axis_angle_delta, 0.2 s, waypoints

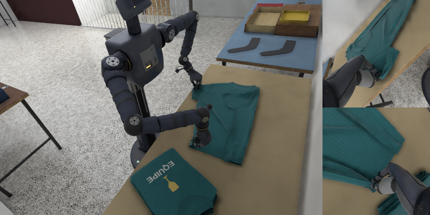R 490 -140 59, -61 -7 -79, 78 9 -62, 0, tips 16 38 126, 22 52 126, 8 51 126, -12 47 122, -28 49 109. L 224 311 22, 2 0 -100, -100 10 -2, 0, tips 10 -42 123, 21 -50 126, 3 -58 130, -11 -42 119, -28 -49 109. Base. Camera 859 -744 942, -53 54 -66, 79 59 -15

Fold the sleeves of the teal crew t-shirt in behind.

right position: -0.1 0.0 0.0; rotation: 0.81 -0.58 -0.03 0.3; thumb: 0.6 4.7 -2.9; index: -0.3 -2.7 -1.4; middle: -0.3 -1.3 -0.7; ring: 0.0 0.0 0.0; little: 0.0 0.0 0.0
left position: 0.0 0.1 -0.1; rotation: -0.10 -1.00 0.02 6.1; gripper: 0.0; thumb: 1.1 -3.9 -2.4; index: -0.3 2.6 -1.4; middle: 0.2 2.3 -1.2; ring: 0.0 0.1 -0.1; little: 0.0 -0.1 0.0
base: 0.0 0.0 -0.1
